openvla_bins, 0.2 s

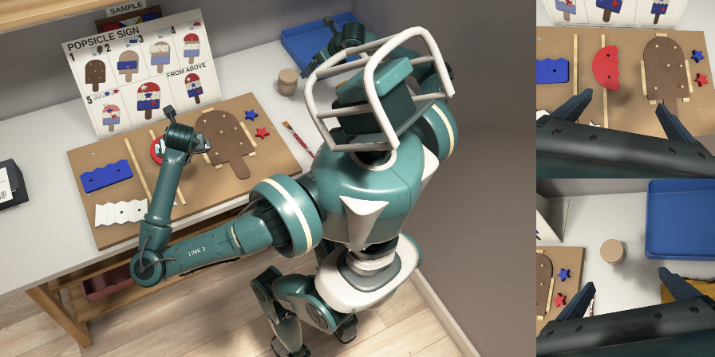R 155 -353 1468, -37 18 91, 75 -52 41, 110. L -229 -74 1274, -13 9 99, 98 -14 15, 110. Base. Camera 1158, 4 -57 -82

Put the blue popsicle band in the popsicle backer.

128 128 128 128 128 128 255 103 131 133 113 142 160 190 128 128 128
